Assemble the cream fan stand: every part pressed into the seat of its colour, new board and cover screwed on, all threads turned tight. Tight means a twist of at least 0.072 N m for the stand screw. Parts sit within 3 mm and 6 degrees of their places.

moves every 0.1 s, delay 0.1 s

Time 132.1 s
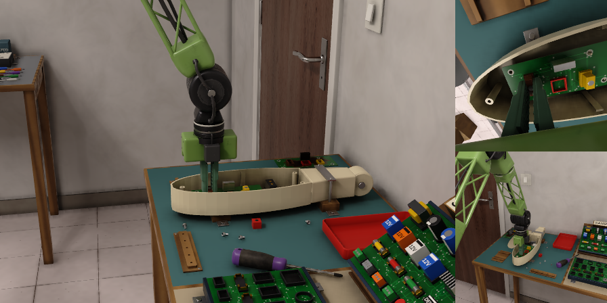C522 R491645557500600500598500519008e431484549

R500502500500500500511
R500501500
R500500500
R500498500
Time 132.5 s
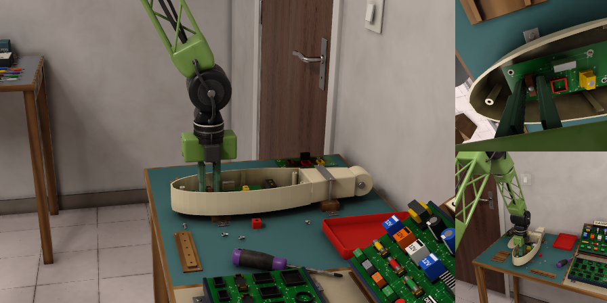C522 R491645557500600500598500519019e431484549

R501493500
R501487499
R503485497
R506486494500500500511
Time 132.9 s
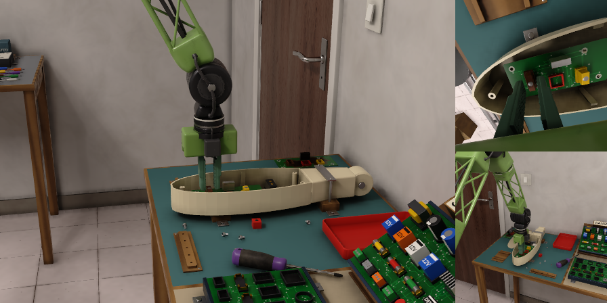C522 R492642557500600500598500519019e429482549

R514488487500501500500
R522490479500502500500
R527494474500502500500
R528498474500502500500
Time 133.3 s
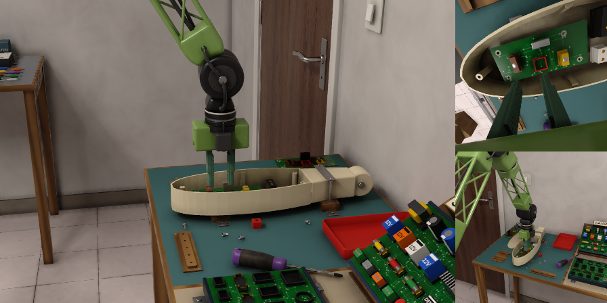C522 R499637550500600500598500517030e428481545

R525504477
R523509479500502500500
R522518479
R522528478500502499500
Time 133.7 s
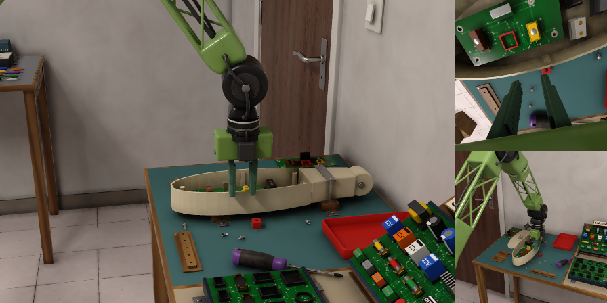C522 R511640538499600500599500515030e437489536

R519527482
R513519487
R507509493
hold
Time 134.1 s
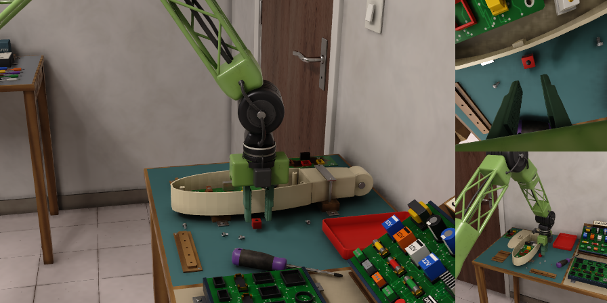C522 R517649532500600501599500513030e444497532

hold
R500500501
hold
R500500500
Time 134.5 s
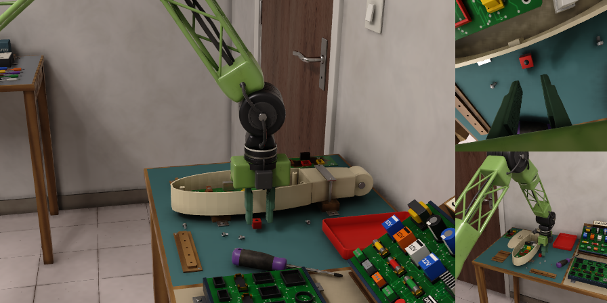C522 R517649532500600500599500513030e444497533

R500501504500501500500
R499503511
R498505516
R498506516500501500500
R499508512
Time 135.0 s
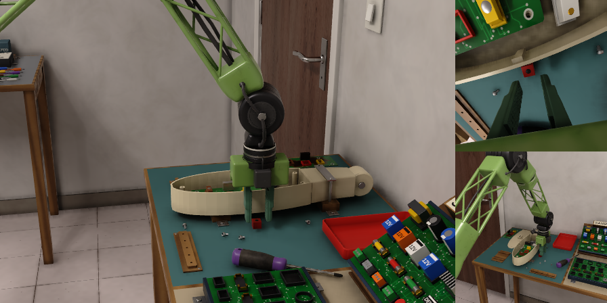C522 R517650536500600500599500512030e444497535

R500511507
R500511503500500501469
hold
hold
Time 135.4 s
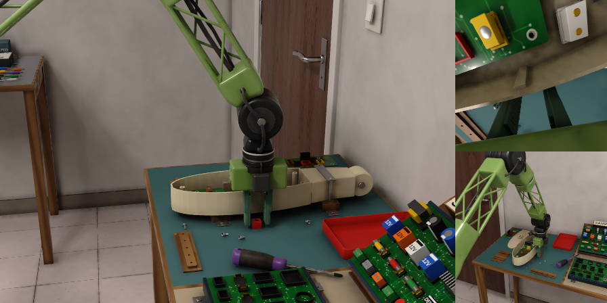C522 R516655540500600500599500512030e446500538

hold
hold
hold
hold
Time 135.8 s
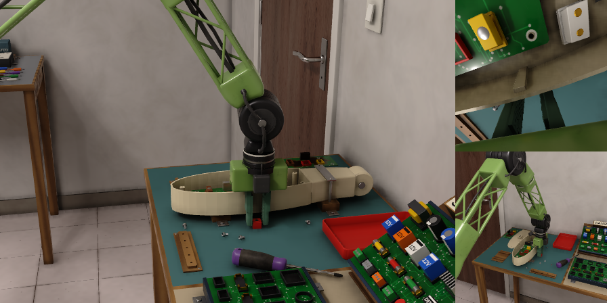C522 R516655540500600500599500512017e446500538

hold
hold
hold
R500492500
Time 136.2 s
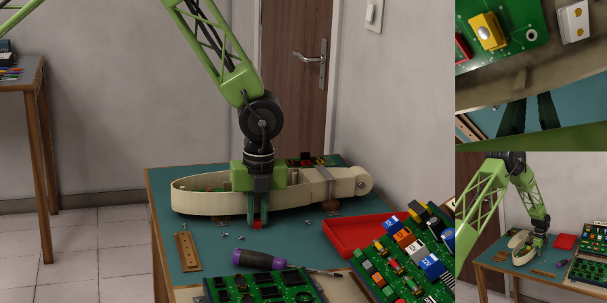C522 R516655540500600500599500512016e446500538

R500478500
R498463501
R497455503
R495460506500499500500
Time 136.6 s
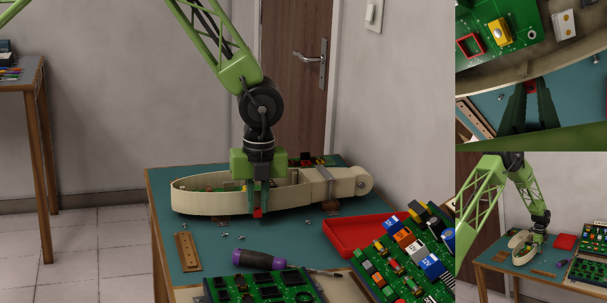C522 R516646540500600500599500512016e442494538

R491475510500498500500
R485490516500498500500
R479496522500497500500
R477503524500496500500
